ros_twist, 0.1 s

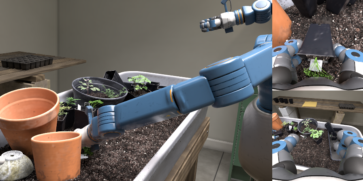R 448 146 406, 55 77 -31, 81 -59 -4, 78, tips 0 -51 116, 15 49 117, -15 49 117. L 243 701 37, 79 15 -60, 16 -99 -4, 58, tips 0 40 116, 15 -38 117, -15 -41 117. Camera -673 929 455, 89 -39 -25, -39 -92 6

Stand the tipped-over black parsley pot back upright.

right_twist: {linear: {x: 0.000, y: 0.000, z: 0.000}, angular: {x: 0.00, y: 0.00, z: 0.00}}
right_gripper: {position: 0.078}
right_thumb: {thumb_x: 0.000, thumb_y: 0.000, thumb_z: 0.000}
right_index: {index_x: 0.000, index_y: 0.000, index_z: 0.000}
right_middle: {middle_x: 0.000, middle_y: 0.000, middle_z: 0.000}
left_twist: {linear: {x: 0.000, y: 0.000, z: 0.000}, angular: {x: 0.00, y: 0.00, z: 0.00}}
left_gripper: {position: 0.041}
left_thumb: {thumb_x: 0.000, thumb_y: -0.035, thumb_z: -0.014}
left_index: {index_x: 0.000, index_y: 0.000, index_z: 0.000}
left_middle: {middle_x: -0.001, middle_y: 0.032, middle_z: -0.005}
